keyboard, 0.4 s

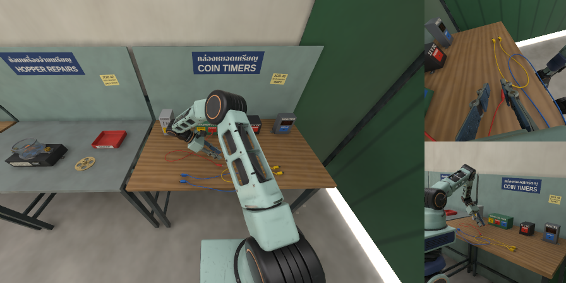R 31 612 521, 75 67 -1, 2 -3 -100, 32. Base. Camera 706, 0 70 71, 100 0 0

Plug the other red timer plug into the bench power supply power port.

> d1 f6 s9 i2 e4 l2
